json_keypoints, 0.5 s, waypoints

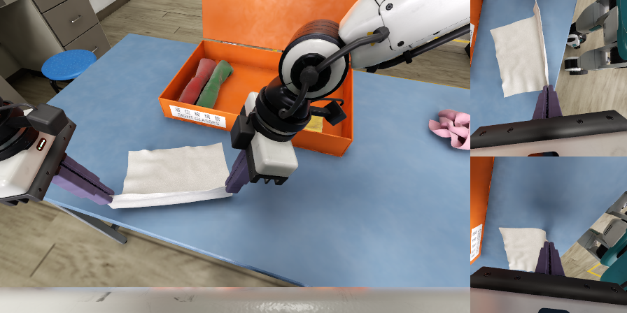R 336 3 91, -4 32 -95, -100 -9 2, 2. L 316 244 85, 1 -19 -98, -100 -8 1, 2. Base. Head 0 55. Camera 142 0 459, 57 0 -82, 0 -100 0
{"right": {"points": [341.0, -35.2, 204.5, 346.6, 4.3, 90.8, 325.0, 2.4, 91.1]}, "left": {"points": [314.8, 266.1, 202.6, 304.9, 242.8, 84.8, 326.7, 244.6, 84.7]}, "base": [0.0, 0.0, 0.000], "head": [-0.001, 0.959]}

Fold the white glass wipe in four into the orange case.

{"right": {"points": [333.1, -36.0, 191.9, 333.4, 2.8, 77.9, 313.5, 1.0, 79.0]}, "left": {"points": [307.5, 266.0, 189.3, 293.7, 241.9, 72.1, 313.6, 243.6, 71.1]}, "base": [0.0, -0.1, 0.000]}
